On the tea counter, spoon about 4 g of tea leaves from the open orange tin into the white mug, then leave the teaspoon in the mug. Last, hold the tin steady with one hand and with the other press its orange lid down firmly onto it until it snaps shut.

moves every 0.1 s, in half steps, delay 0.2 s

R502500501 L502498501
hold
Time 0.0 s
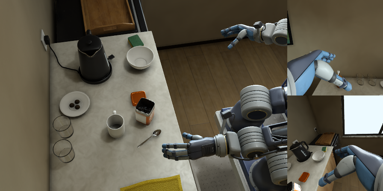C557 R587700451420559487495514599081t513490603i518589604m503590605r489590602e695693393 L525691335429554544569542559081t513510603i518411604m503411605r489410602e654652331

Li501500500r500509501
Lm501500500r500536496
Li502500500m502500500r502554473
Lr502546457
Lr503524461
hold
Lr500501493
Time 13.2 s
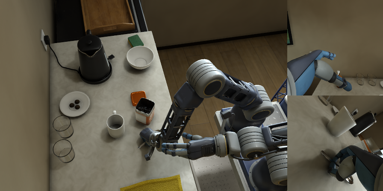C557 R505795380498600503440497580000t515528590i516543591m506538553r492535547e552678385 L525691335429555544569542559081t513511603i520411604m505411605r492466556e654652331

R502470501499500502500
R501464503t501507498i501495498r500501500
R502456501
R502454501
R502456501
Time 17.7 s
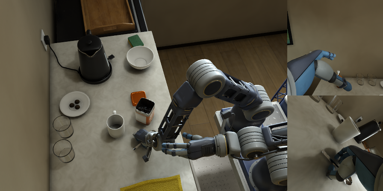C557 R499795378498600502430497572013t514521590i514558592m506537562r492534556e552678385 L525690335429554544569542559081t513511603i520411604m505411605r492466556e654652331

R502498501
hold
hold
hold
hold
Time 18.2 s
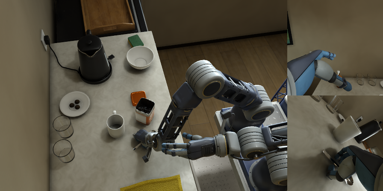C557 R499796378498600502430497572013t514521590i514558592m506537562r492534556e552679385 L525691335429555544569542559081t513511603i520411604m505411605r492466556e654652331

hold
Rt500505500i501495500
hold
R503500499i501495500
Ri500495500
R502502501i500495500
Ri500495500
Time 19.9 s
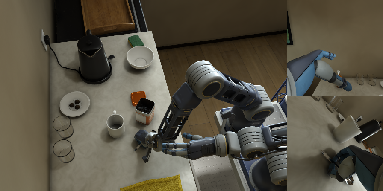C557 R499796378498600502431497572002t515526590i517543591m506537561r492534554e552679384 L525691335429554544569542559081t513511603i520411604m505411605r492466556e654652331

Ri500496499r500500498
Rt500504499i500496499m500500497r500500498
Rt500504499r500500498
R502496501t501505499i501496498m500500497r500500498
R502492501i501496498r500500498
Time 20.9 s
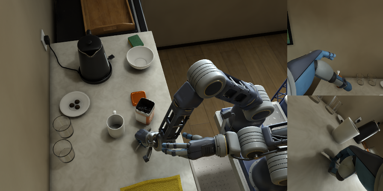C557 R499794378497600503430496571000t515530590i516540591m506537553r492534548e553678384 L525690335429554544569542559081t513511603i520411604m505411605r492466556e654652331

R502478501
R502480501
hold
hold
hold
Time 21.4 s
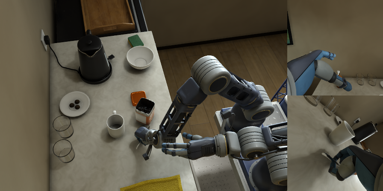C557 R499788378497600503430496572000t514530590i517540591m506538553r492535547e556674386 L525690335429554544569542559081t513511603i520411604m505411605r492466556e654652331

R503478499496498500500
R503458497492498499500
R504436495488498497500
R504424495484496496500
R504416495482496497500
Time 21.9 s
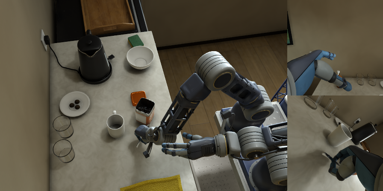C557 R499783377498600499430499571000t514530590i517540591m506538553r492536547e559671387 L525690335429554544569542559081t513511603i520411604m505411605r492466556e654652331

R503416497482496497500
R503416499478496496500t501506498i500498498r500501499
R503416503474496496500
R502436507476496495500
R500470506488496497500
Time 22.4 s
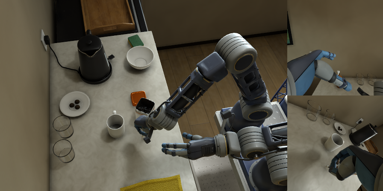C557 R500761376501598481428514567000t514532590i516540591m506538553r492536547e574660396 L525691335429554544569542559081t513511603i520411604m505411605r492466556e654652331

hold
hold
R502498501t501502499i500499499
Rt501501499m500500501r500499502
Ri500500499m500499503r500499503
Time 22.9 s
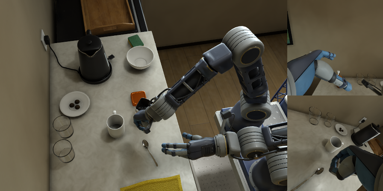C557 R500755377503596473426520565000t514532590i516541591m506538553r492536546e579657400 L525691335429555544569542559081t513511603i520411604m505411605r492466556e654652331

Rr500499503
Rr500499502
R507496492498494499500t501499500i500501500m500500502r500499502
R514494482493486495500t500494502i499508501m500499503r500499504
R521492469490478494500t500490501i498514501m500500506r500499505
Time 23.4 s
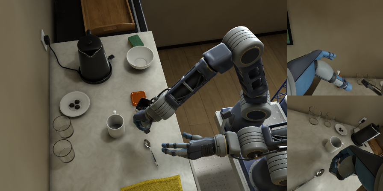C557 R500755377503596473426520564000t514532589i516542590m506537555r492535550e579657400 L525691335429555544569542559081t513511603i520411604m505411605r492466556e654652331

R525490458486472492500t500490501i498514501r500499505
R529486453486466492500
R530482452486464492500t500497500m499500502
R527480453483466495500i500502500
R525476452482466497500
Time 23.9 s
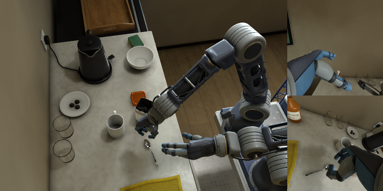C557 R506753366517592466415531542012t514522591i514557592m506537561r492533556e581656404 L525691335429555544569542559081t513511603i520411604m505411605r492466556e654652331

R523478453482466502500
R521484452483466506500
R518492455483466511500e485514539
R514500458484468513500
R510502463485470518500
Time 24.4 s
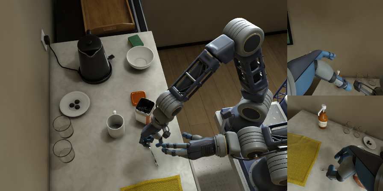C557 R512748353527587459406534509013t514521591i514558592m505536562r492533556e582657411 L525691335429554544569542559081t513511603i520411604m505411605r492466556e654652331

R509502467487472523500
R504502474492474527500
R501502481495478528500
R497504492503480531500
R497504503509484532500
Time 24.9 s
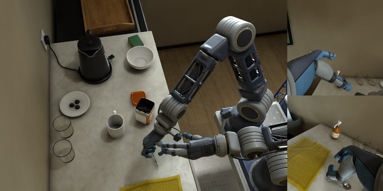C557 R513749345522588457403514481013t514521591i514558592m505536562r492533556e578660418 L525690335429555544569542559081t513511603i520411604m505411605r492466556e654652331

R497516514516486530500
R501530526524488527500
R505546532528490522500
R510558536528492515500e501496425
R511572539530492512500e484506436
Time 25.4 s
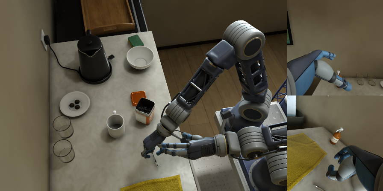C557 R511755348503596471406493467013t514521591i514558592m505536562r492533556e581657407 L525691335429555544569542559081t513511603i520411604m505411605r492466556e654652331

R514586542531492508500
R515592534526494504500
R512590524519496501500
R508580514510498502500
R504564506
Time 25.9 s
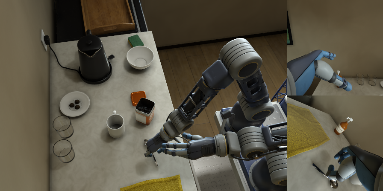C557 R514776358497600496409495459013t514521591i514558592m505536562r492533556e576659390 L525691335429555544569542559081t513511603i520411604m505411605r492466556e654652331

R502542501
R502520501
hold
R502498501
hold
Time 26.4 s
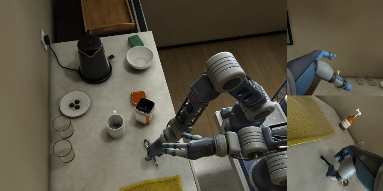C557 R514789359496600498409496458013t514521591i514558592m505536562r492533556e565667383 L525690335429554544569542559081t513511603i520411604m505411605r492466556e654652331

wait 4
R502502501
R502506501
R502508501
R502508501
R502508501
R502510501
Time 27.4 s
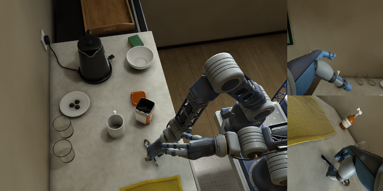C557 R514790359497600498409496458013t514521591i514558592m505536562r492533556e564668383 L525691335429555544569542559081t513511603i520411604m505411605r492466556e654652331

R502510501
R503510499
R503510499
R502510501
R502510501
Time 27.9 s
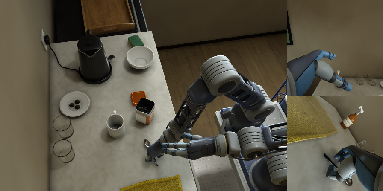C557 R514793359496600498409496458013t514521591i514558592m505536562r492533556e561670382 L525690335429554544569542559081t513511603i520411604m505411605r492466556e654652331

R502510501
R502510501
R502498501
hold
hold
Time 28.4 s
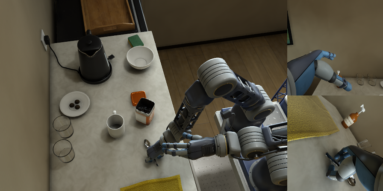C557 R514796359496600498409496458013t514521590i514558591m505536562r492533556e559672381 L525690335429554544569542559081t513511603i520411604m505411605r492466556e654652331

hold
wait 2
Rt500505500i500495500
hold
Ri500495500
Ri501495500
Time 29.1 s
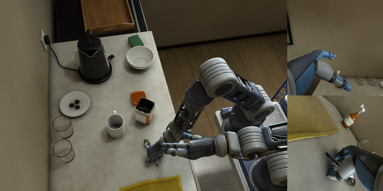C557 R514795359497600498409496458011t514523590i514556592m505536562r492533556e560672381 L525691335429554544569542559081t513511603i520411604m505411605r492466556e654652331

Ri501495500
R502500501i501495500
R502502501t500502500i500495500
Rt500503500i500495500
R502502501i500495500
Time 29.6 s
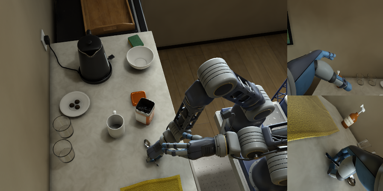C557 R514796359496600498409496458004t514526590i516550592m505536562r492533556e560672381 L525690335429554544569542559081t513511603i520411604m505411605r492466556e654652331

Rt501503500i501495500
Rt500499500i500499500
Rt501502499i501498499m500500499r500500499
Rt501504497i501496497m501500497r500500497
R504500500t501505498
Rt500505498i500495498m500500497
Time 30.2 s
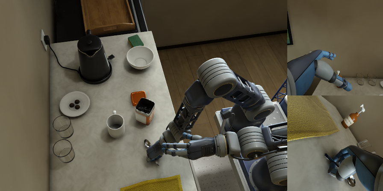C557 R514796359496600498409496458000t514528590i516546591m505536562r492533555e559672381 L525691335429555544569542559081t513511603i520411604m505411605r492466556e654652331

Rm500500497r500500498
R502500501r500500498
Rm500500497r500500498
Rr500500498
R502498501
R502496501t501503500i501497499m500501498r500501498
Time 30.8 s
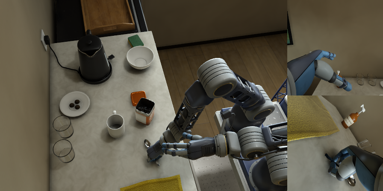C557 R514796359496600498409496458000t514529589i516545591m505536556r492533551e559672381 L525691335429555544569542559081t513511603i520411604m505411605r492466556e654652331

R502492501501500498500
R502488501
R500486500t500504498i500496498m500500501r500501500
R500484500t500505497i500496498m500500501r500501500
R502484501t500506497i500496498m500500499r500501499
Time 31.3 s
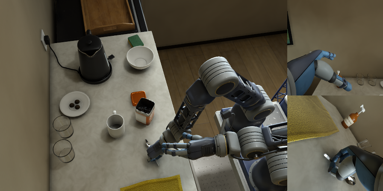C557 R514794359497600499409497458000t515530590i517543591m505537554r492534549e561671381 L525690335429554544569542559081t513511603i520411604m505411605r492466556e654652331

R502486501
R502488501r500501498
Ri501496499
hold
hold
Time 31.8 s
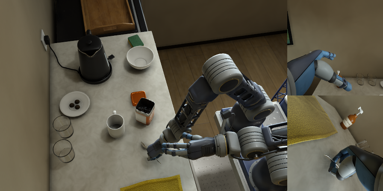C557 R514791359497600499409497458000t514531590i516543590m505537553r492536548e563669382 L525690335429554544569542559081t513511603i520411604m505411605r492466556e654652331

hold
R502490501t501506497i500495497m500501499
R502482501
R501474503
R501472503
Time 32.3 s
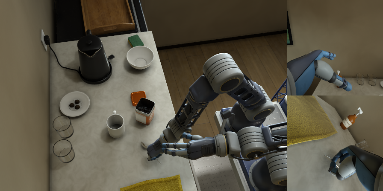C557 R514790359497600499409497458000t514531590i516542591m505538553r492536547e564668383 L525690335429554544569542559081t513511603i520411604m505411605r492466556e654652331

R500468504
R502464505
R500460504
R500460506
R500460506
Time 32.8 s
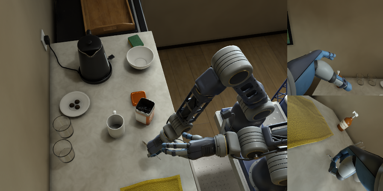C557 R514782360497600499409497458000t514531590i516543591m505538552r492536547e570663386 L525690335429554544569542559081t513511603i520411604m505411605r492466556e654652331

R502462505
R502468505
R500478504
R501488503
R502494501
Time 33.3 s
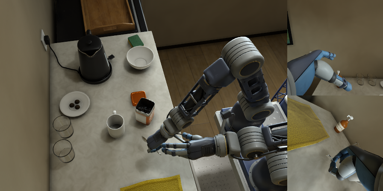C557 R514773361497600499409497458000t514531590i516543591m505538552r492536547e577658390 L525691335429554544569542559081t513511603i520411604m505411605r492466556e654652331

hold
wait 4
R501488503498502499500
R499476504497502497500
R497460507493504495500
R496452511492506493500
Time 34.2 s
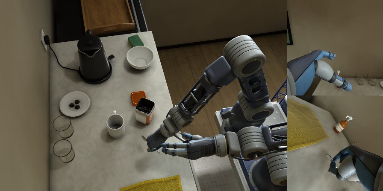C557 R514771361498600498409497459000t514531590i516542591m505538552r492536547e579658391 L525691335429555544569542559081t513511603i520411604m505411605r492466556e654652331

R492450514490508492500
R492450514490508492500
R491452518489508489500
R489452522486510486500
R485452526481512484500
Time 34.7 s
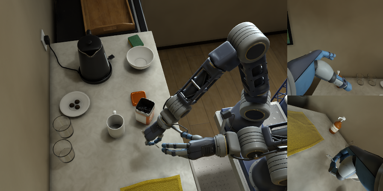C557 R512760364504600491407500464000t514531590i516542591m505538552r492536547e584655405 L525691335429554544569542559081t513511603i520411604m505411605r492466556e654652331

R482454529479514483500
R480458535478516480500
R480462535478516480500e496522559
R479466537476516480500e495522552
R479470537478516480500e493524551
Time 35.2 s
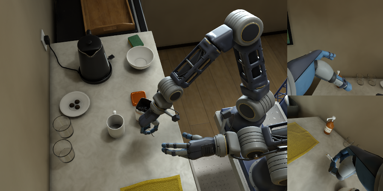C557 R508748371517595474404510475000t514531590i516542591m505538552r492536547e585659426 L525691335429554544569542559081t513511603i520411604m505411605r492466556e654652331

R479476537478516480500e489528549
R480480539478516480500
R480480539478516480500
R479482541478516480500
R479486541478516480500
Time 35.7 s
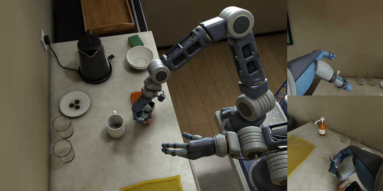C557 R502741380527583451404523486000t514531590i516542591m505538552r492536547e583666439 L525691335429555544569542559081t513511603i520411604m505411605r492466556e654652331

R481488544478516480500
R481490544478518480500
R481492544478518480500
R482494545478516480500
R482498547478516479500
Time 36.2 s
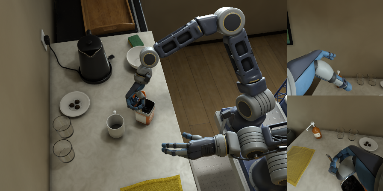C557 R496737391532565431408538494000t514531590i516542591m505538552r492536547e580673448 L525691335429555544569542559081t513511603i520411604m505411605r492466556e654652331

R482506547479514481500
R485516544481514484500
R489522539484512487500
R493522529489508489500
R497516518494504493500
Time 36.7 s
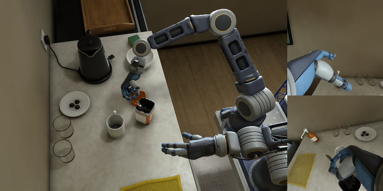C557 R491738402531544416415553497000t514531590i516542591m505538552r492536547e577682456 L525691335429555544569542559081t513511603i520411604m505411605r492466556e654652331

R500506506
hold
hold
hold
hold
hold
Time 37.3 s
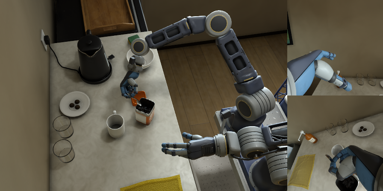C557 R489741406530538412418558497000t514531590i516542591m505538552r492536547e575687459 L525691335429555544569542559081t513511603i520411604m505411605r492466556e654652331

hold
hold
R504496500
hold
Rt502506497
R503498499
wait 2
R504504500498500499500
R504512500496500499500
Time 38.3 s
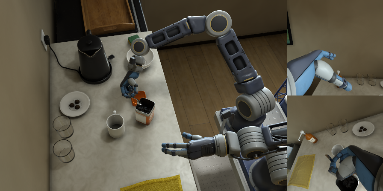C557 R489741406530538412418558497000t515531590i516542591m505538552r492536547e576686459 L525691335429555544569542559081t513511603i520411604m505411605r492466556e654652331

R506520500493500495500
R506526500492498493500
R506530500494498493500e491530518
R506530500495500496500e493526517
R508530501497500497500e496520511
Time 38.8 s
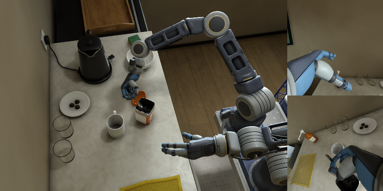C557 R490745406531533411420560494000t515531590i516542591m505538552r492536547e574690461 L525691335429555544569542559081t513511603i520411604m505411605r492466556e654652331

R508530501500500496500
R508530501
R508528501501500496500
R507528503
R506526502501500498500
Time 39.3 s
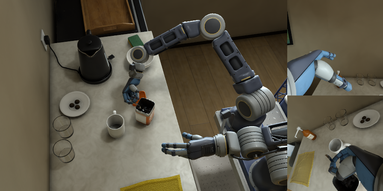C557 R491754406533530410423563493000t515531590i516542591m505538552r492536547e573695463 L525691335429555544569542559081t513511603i520411604m505411605r492466556e654652331

R506520500501500498500
R506516500
hold
hold
R503498499
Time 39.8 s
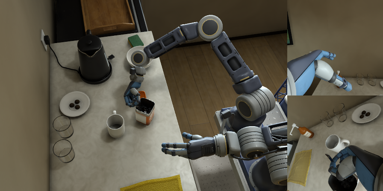C557 R493761407533530411424565493000t515531590i516542591m505538552r492536547e571698464 L525691335429555544569542559081t513511603i520411604m505411605r492466556e654652331

hold
hold
hold
Rt502506498i501496498
Rt501503499i501498499
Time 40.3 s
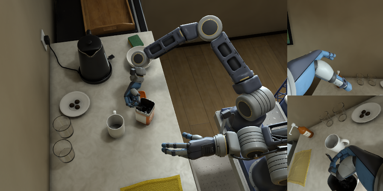C557 R493761407533530411424565493000t515531590i516542591m505538552r492536547e571698464 L525691335429555544569542559081t513511603i520411604m505411605r492466556e654652331

Rt500499500i500501500
Rt499497500i499502500
Rt500494500i499505500
Rt499487500i498516500m500499503r500499503
Rt499490501i498514500m500498506r500498505
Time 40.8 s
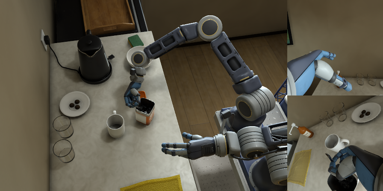C557 R493761407533530411424565493000t515530590i516544592m505538552r492536547e571698464 L525691335429555544569542559081t513511603i520411604m505411605r492466556e654652331

Rt499495500m500498506r500498506
Ri500503500m500499506r500499505
Rm500500504r500499504
Rm500501503
hold
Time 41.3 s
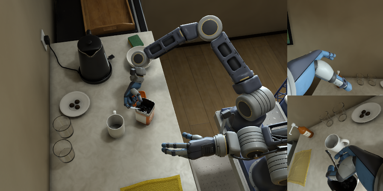C557 R493761407533530411424565493014t514520591i514558592m505536559r492534553e571698464 L525691335429555544569542559081t513511603i520411604m505411605r492466556e654652331

Rm500500501
Ri499500500
hold
R500494506
R496488522
R491480535
R485474544
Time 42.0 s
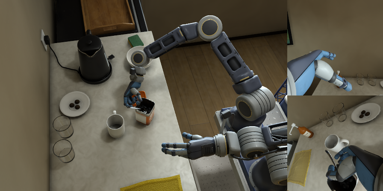C557 R492760408534530411424565493014t514521590i514558592m505536562r492533555e571698464 L525691335429555544569542559081t513511603i520411604m505411605r492466556e654652331

R485472544
R487476538
R492484525
R497492512
hold
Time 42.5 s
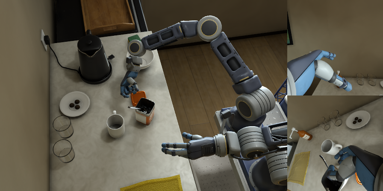C557 R488755418533530411424565493014t514521590i514558592m505536562r492533555e571699465 L525691335429555544569542559081t513511603i520411604m505411605r492466556e654652331

hold
hold
hold
hold
hold
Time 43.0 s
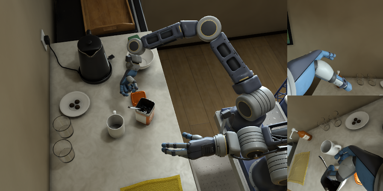C557 R488755419533530411424565493014t514521590i514558592m505536562r492533555e571699464 L525691335429555544569542559081t513511603i520411604m505411605r492466556e654652331

hold
Rt500500501i500500501m500500501
Rt501496506i500506507m499501508r500500504
Rt500485513i501518513m499507525r499500519
Rt499475512i501527511m498529539r498520541
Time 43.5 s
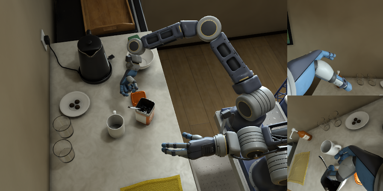C557 R488755419533530411424565493014t514521591i514558592m505536562r492533555e571699465 L525691335429555544569542559081t513511603i520411604m505411605r492466556e654652331

Rt499474507i503524505m499546534r498543544
Ri503511501m499543520r498556528
Rt499492500i503505500m499527505r500537509
Rt499496499m500515500r500517499
Rr500508498
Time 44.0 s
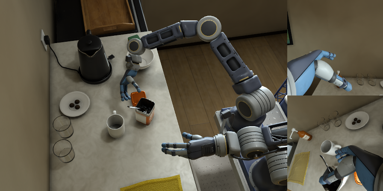C557 R488755419533530411424565493079t513492604i517588605m503580606r489577604e571699465 L525691335429555544569542559081t513511603i520411604m505411605r492466556e654652331

Rr500506499
R506498500501502503500m500501500 L498502506499502497500t500491501i500512501m500509500
R515502506503506508500 L485514518498504493500t500488501i500515501m500512500
R526506510505512515500 L465530534496506488500t500487501i500513500m500512500
R536510516506518524500e571484532 L451546549494510483500t500488500i500511500m500512500
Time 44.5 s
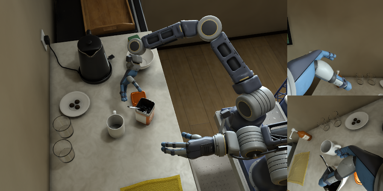C557 R488755419532531410423564494081t512490603i518588605m504590605r490590602e571699465 L524691336430556544570541559078t513507604i520417606m505415605r492466556e653652331

R544512519508520529500e584488537 L445556558494512478500t500488500i500512500m500512500
R548514521510522530500 L447564563496514477500t500487500i500512500m500512500
R547514518510522530500 L454570562501514477500t500489500i500505500m500511500
R547516518507522531500 L464578559502514477500t500496500i500504500m500505500
R546516520507522531500 L472582556506512479500t500497500m500505500
